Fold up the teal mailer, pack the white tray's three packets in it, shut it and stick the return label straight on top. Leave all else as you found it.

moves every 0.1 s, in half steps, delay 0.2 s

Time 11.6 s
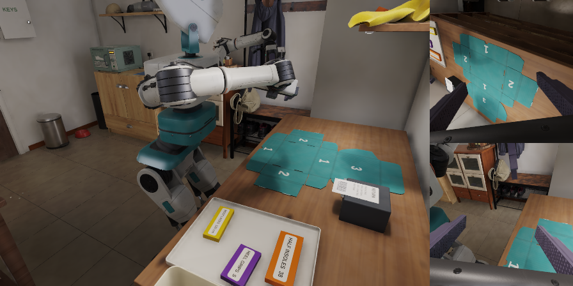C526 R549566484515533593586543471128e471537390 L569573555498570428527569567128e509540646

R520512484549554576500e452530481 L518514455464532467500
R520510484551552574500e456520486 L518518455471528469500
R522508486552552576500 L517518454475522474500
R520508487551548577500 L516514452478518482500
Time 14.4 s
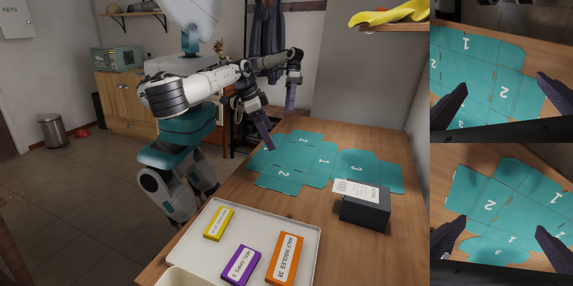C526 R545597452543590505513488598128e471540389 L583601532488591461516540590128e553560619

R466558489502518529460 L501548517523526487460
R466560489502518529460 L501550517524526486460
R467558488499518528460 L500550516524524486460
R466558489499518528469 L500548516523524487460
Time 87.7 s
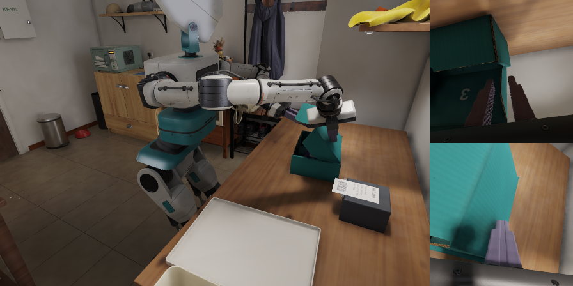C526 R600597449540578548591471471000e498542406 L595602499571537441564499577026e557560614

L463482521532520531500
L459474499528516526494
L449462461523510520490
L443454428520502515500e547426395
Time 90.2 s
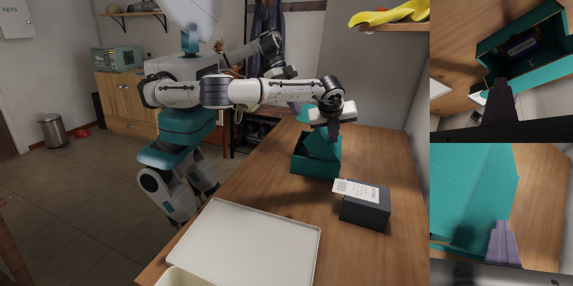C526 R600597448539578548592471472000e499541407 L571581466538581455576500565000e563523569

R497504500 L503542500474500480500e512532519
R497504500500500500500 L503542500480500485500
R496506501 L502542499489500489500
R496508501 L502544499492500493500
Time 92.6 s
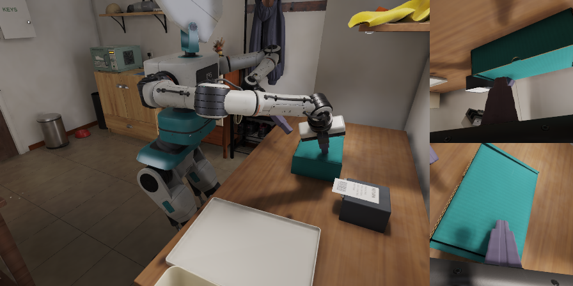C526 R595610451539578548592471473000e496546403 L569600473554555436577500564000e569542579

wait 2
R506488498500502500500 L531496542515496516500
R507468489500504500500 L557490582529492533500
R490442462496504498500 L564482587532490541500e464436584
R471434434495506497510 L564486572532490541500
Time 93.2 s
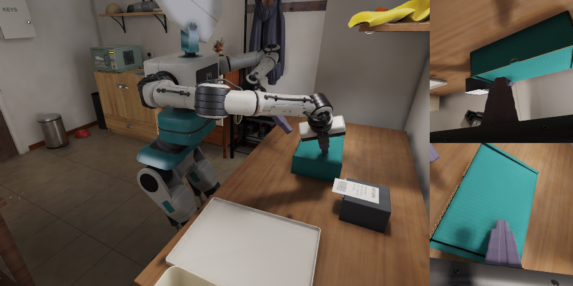C526 R596608450540578548591471472000e496544403 L574599479551564442575501566000e566536589

R468458426480516488508e434446465 L570492547532490544500
R475488439466528479513 L577498526530492548500
R473500450461530477500 L571500516527492545500
R469500454464528477500 L563502512525492539500
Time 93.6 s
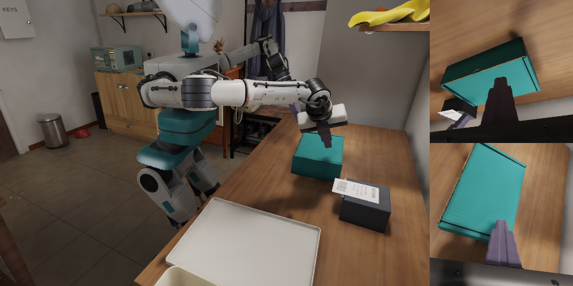C526 R590598437549580535586461467000e483533396 L589596492529588462568509573000e563529591

R464500454467526480514 L559500510523494533500
R466500463472520484500 L539498508514496522500
R473504478480514488500e478524479
R474502480483514488500e479596450 L504500502
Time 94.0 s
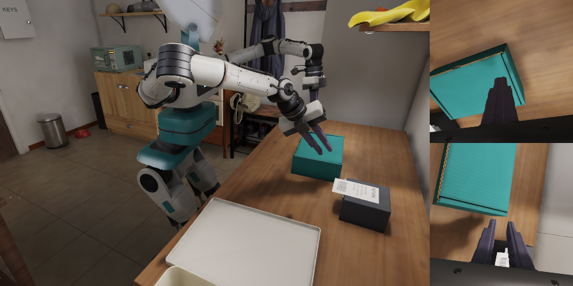C526 R582598426567574500569437465020e474520397 L603596495502598480561515578000e567532575

R475498471481516489500e476622447
R474496467480516488500e479616463
R464490467478518485506e479614476
R449478464472522481500e476614486 Le500500500
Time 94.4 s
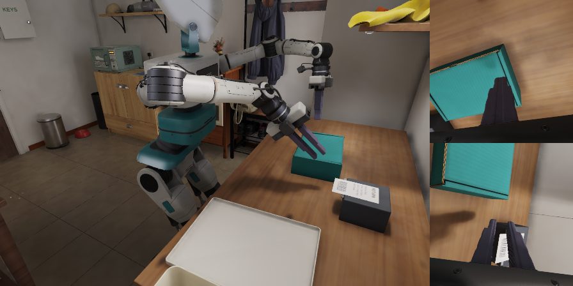C526 R577598422572568485561428467020e469542388 L603596495502598481561514578000e567532575

R435468459468526479500e479604496
R448474470475520484500e484568500
R478488485e494526502
R498498497497502500500
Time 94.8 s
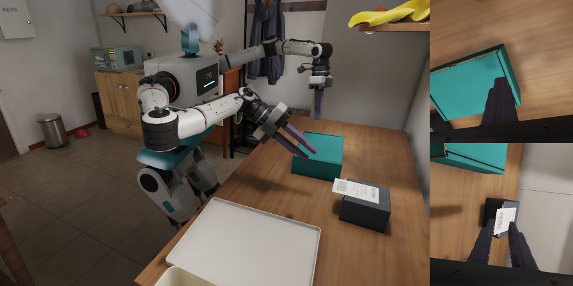C526 R565593414575552460545415474026e463563386 L603596495502598481561514578000e567532575

hold
hold
hold
hold
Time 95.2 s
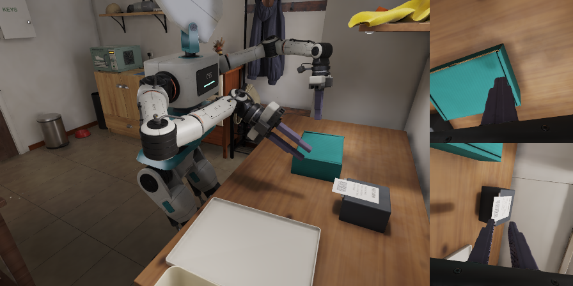C526 R564592413575550457543413475026e464564386 L603596495502598480561514578000e567532575

hold
hold
L499500498
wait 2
R504506499499500498500
R529536485493502488500e497552505
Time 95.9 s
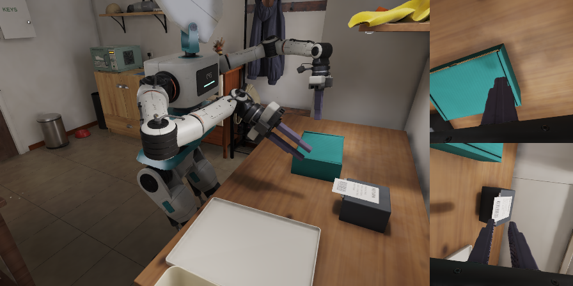C526 R564592413575550457544413475026e464564386 L603596495502598480561514578000e567532575

R552566469487502474500e490602520
R558572464485500474500e485614530
R554560468486500476500e486600534
R546540471489500483500e494570528
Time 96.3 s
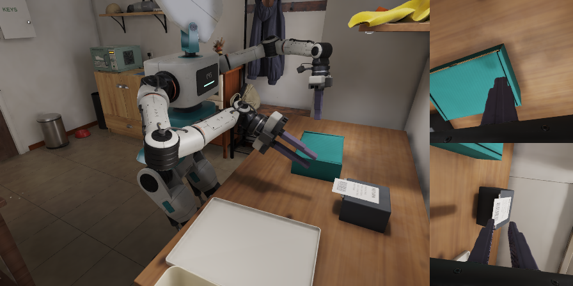C526 R572602409580538454533408480026e463580390 L603596495502598480561514578000e567532575

R541524475494500489500e502542522
R537512479e506530518
R529510482499500498474e507524515
R515506490e505514509
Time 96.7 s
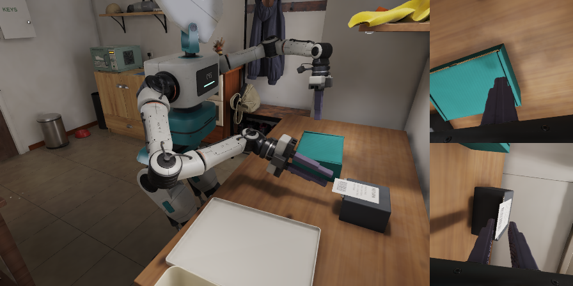C526 R582609403583527451523404486026e463592395 L603596495502598480561514578000e567532575

R505500496
hold
hold
hold
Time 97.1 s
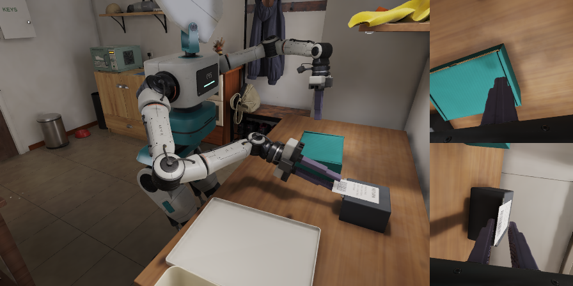C526 R585610401583526451522403487011e463594396 L603596495502598480561514578000e567532575

hold
hold
R498480501e498502501
R498456501
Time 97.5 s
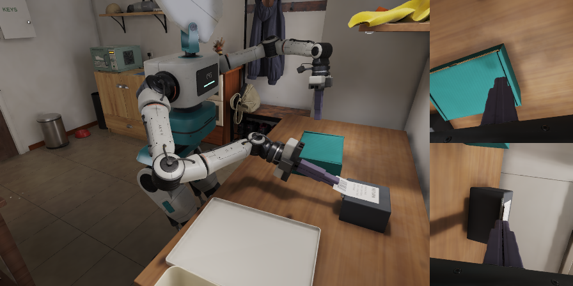C526 R585610401584526451522403487000e463593396 L603596495502598480561514578000e567532575

R498432501
R505422503500496500500
R536440530500478500500e514468486
R568466564500456500500e516468488
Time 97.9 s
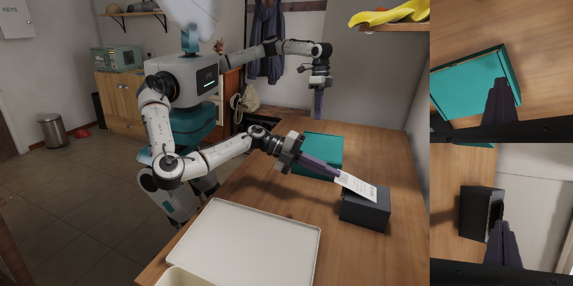C526 R585597401584526453523403487000e465591395 L603596495502598480561514578000e567532575

R585486588500438500500e517468489
R585496601500428500500e524462491
R564500597500432500500e524450489
R542500592502438499500e526436487
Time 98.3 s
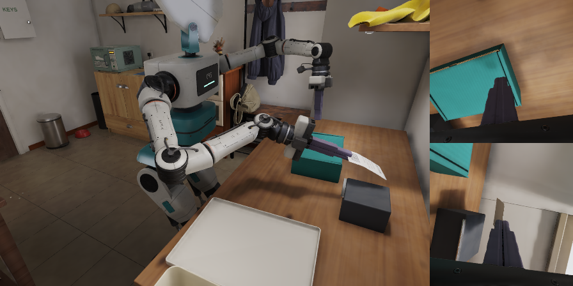C526 R602593419596527491527404498000e470583393 L603596495502598481561514578000e567532575

R525500577502446499500e527414486
R509498554500460500500
R499500534500472500500
R495502529500476500500
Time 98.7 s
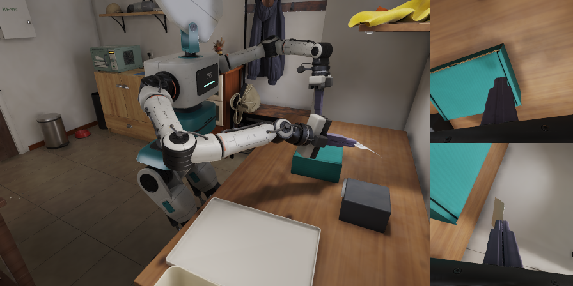C526 R608592436592526528525403508000e476567391 L603596495502598481561514578000e567532575

R497500528500478500500
R496498524500480500500
R494502525500478500500e529438523
R484502541500462500500e540452532
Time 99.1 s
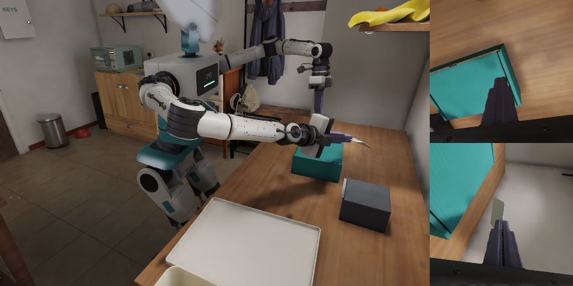C526 R608592441587525542522403511000e482547393 L603596495502598481561514578000e567532575

R465504563498440501500e552466540
R445504566498426501500e552492540
R430504557500424503500e551522536
R444504536500446503500
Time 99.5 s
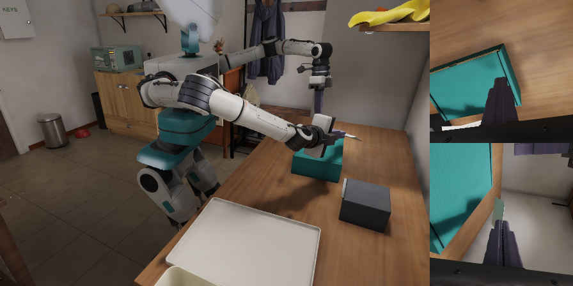C526 R601592453562525574515403520000e492540401 L603596495502598480561514578000e567532575

R474504515
hold
hold
R501524502 L500510454504500499500
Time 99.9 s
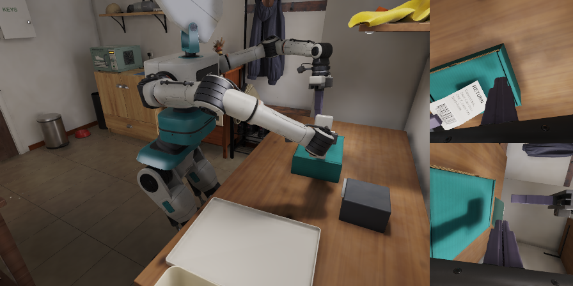C526 R593593457543526586512404524000e496543404 L603596495502598480561514578000e567532575

R501546502 L498520413509500498500e497502390
R499550496504498499500 L495528402512502499500
R497540492 L494532421509502498500
R496534495505500496500e497546492 L496540452503500498500
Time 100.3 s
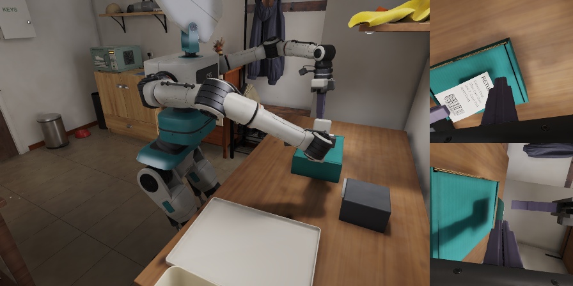C526 R593599457543526587511403523000e498549404 L603599483503599485561510578000e566533557

R497530492506502495500 L497546477
R498520491 L499540493
L499532498
L500522500
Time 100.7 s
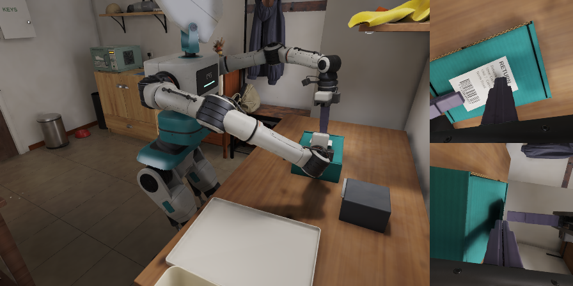C526 R592606456543521588509402519000e497557403 L602608474503599488562507578000e565538549

L500516500
L501512502
hold
hold
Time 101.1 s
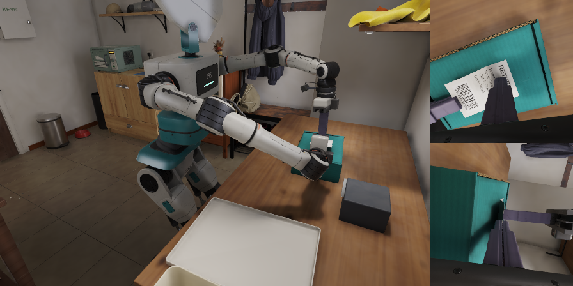C526 R593606456544521587508402519000e497557404 L602611474504599487562508578000e565539549

R500500500501498502512
hold
hold
R500502500
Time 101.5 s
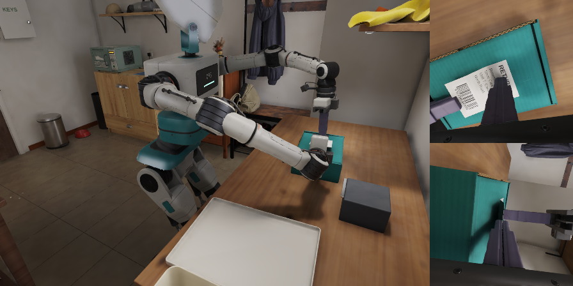C526 R593606456544521588508402519000e497557404 L602611474504599487561508578000e565539549

R500502500501500502500
R500502500
R494500487
R484498464
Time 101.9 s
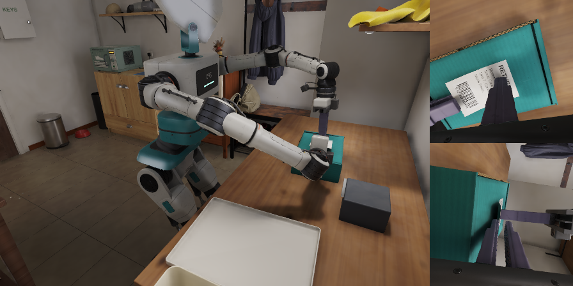C526 R592606456543521588509402519012e497557404 L602611474504599487562508578000e565539549

R472480438497500502529 L501500502
R461452418489500506500 L501480502
R454430409485500507540 L492472483e491480479
R451424406483498508540e448442472 L474482451
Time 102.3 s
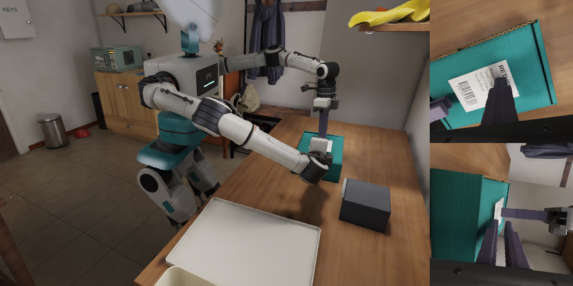C526 R587601443543525587511403522012e491552398 L602610474503599488562508578000e565539549

R463442427488498507540 L472504445502500499500
R484474464495500504537 L487522470
R498496494498500501500 L498526494
L501520502
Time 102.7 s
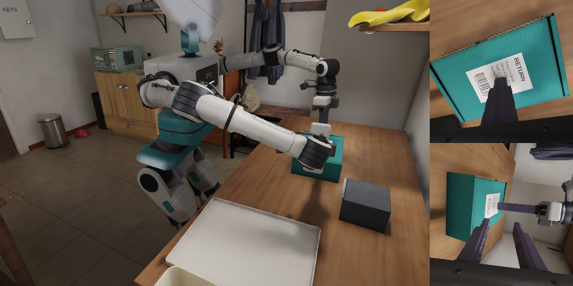C526 R579589428542534584515406530052e483543394 L597609465504599488562507578000e562538540

L500500500
L500480500
L492472483
L474482451
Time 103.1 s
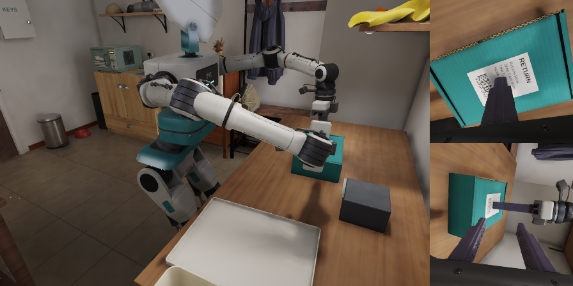C526 R579589428542534584515406531070e483543394 L597611465504599488562507579000e562539541

L472506445
L488522471
L499524496
L500520500
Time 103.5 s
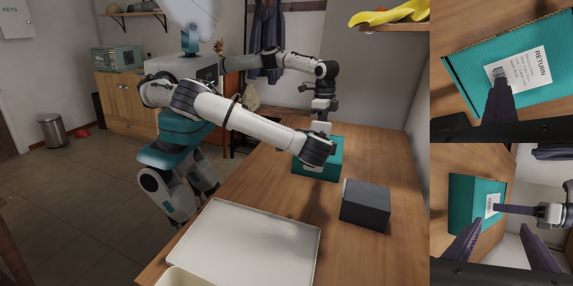C526 R579589428542534584515406530070e483543394 L593609457504599489562507578000e558540532

L500512500
L500510500
hold
hold
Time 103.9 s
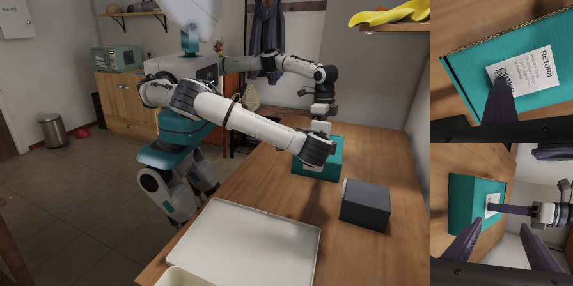C526 R579589428542534584515406531070e483543394 L593611457504599488561507579000e559541533

hold
hold
hold
R502502499
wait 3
L499492498
L501474507498500501523
L508452549496500501500e524458563
L517442599496500501540e537446616
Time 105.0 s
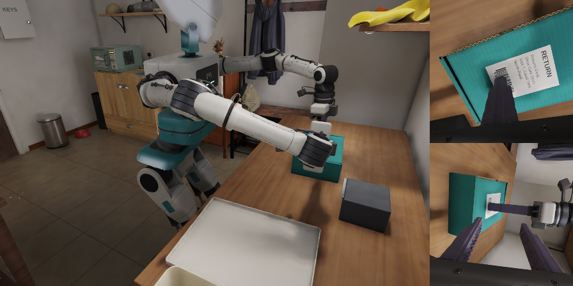C526 R579590428542534584515406530070e483543394 L593609457504599488561507579000e559540534

L520438622494500502540e533452639
R501500502 L518438626492500503540e520462639
L515438626494500502531
L516440620494500502500
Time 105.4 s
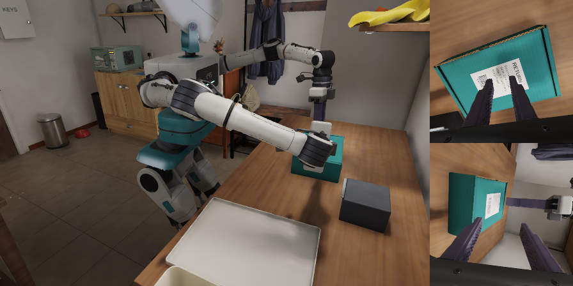C526 R579589429542534584515406531070e483543394 L597598478504599484561510578049e565530562

L511462578
L503486530
hold
hold
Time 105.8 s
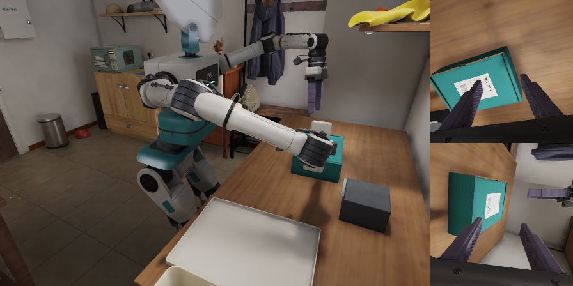C526 R579589429542534584515406531070e483543394 L599588498503598480561514578070e565528579

hold
hold
hold
hold
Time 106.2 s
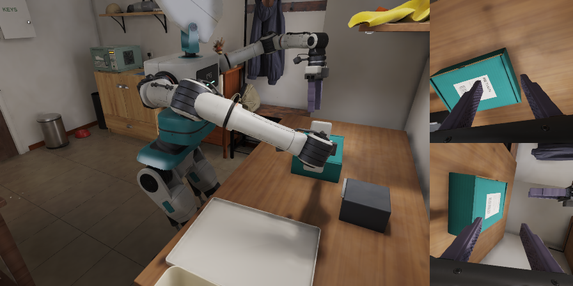C526 R579589429542534584515406531070e483543394 L599587498503598480561514578070e565528579

hold
hold
hold
hold
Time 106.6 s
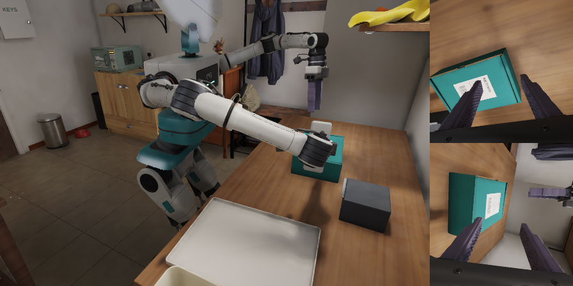C526 R579589429542534584515406531070e483543394 L599587498503598481561514578070e565528579

hold
hold
hold
hold
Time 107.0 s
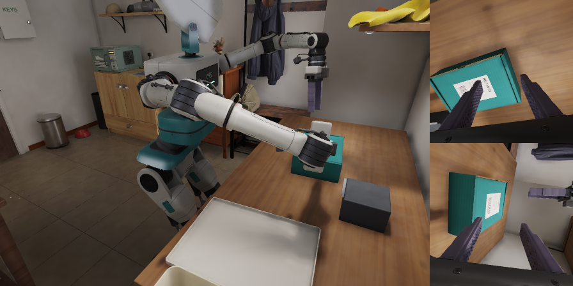C526 R579589429542534584515406531070e483543394 L599587498503598481561514578070e565528579

done
